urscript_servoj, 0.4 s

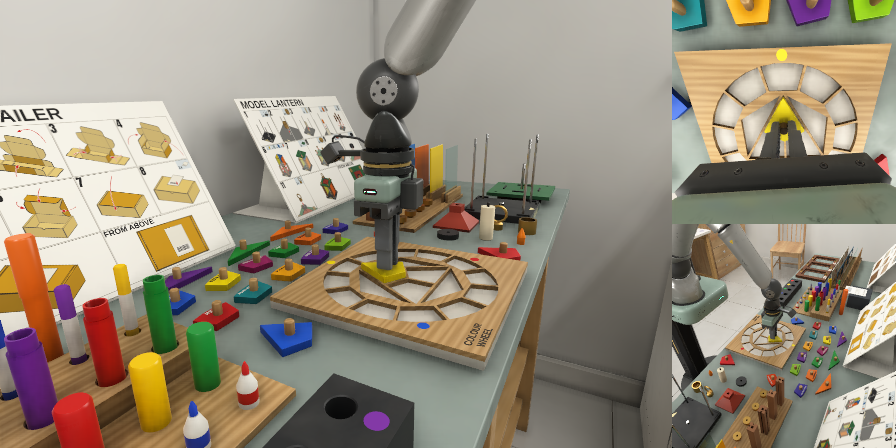R joints 17 38 20 113 -23 33 15, 511 -13 822, 0 0 -100, 4 -100 0, 11. Torso joints 504. Base. Camera 284 486 1040, 50 -81 -29, -85 -52 -3
servoj([0.3046, 0.6675, 0.3426, 1.9727, -0.3943, 0.5688, 0.2630])
rq_move(230)
set_torso([0.504])
set_base([0.000, 0.000, 0.0000])

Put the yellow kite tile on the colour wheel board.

servoj([0.2992, 0.6765, 0.3362, 1.9735, -0.3987, 0.5583, 0.2676])
rq_move(255)
